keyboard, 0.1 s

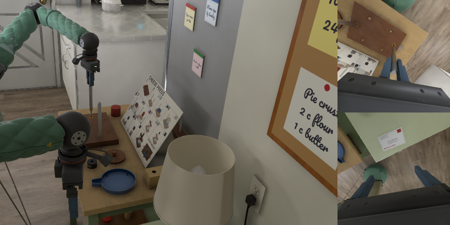R -189 664 706, 0 100 0, 17 0 -99, 110. L -322 745 1593, 0 100 0, -62 0 79, 15. Base. Camera 968, 4 48 87, 100 -9 0

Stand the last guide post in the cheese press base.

L> f2 x15 B 0 0 0.1
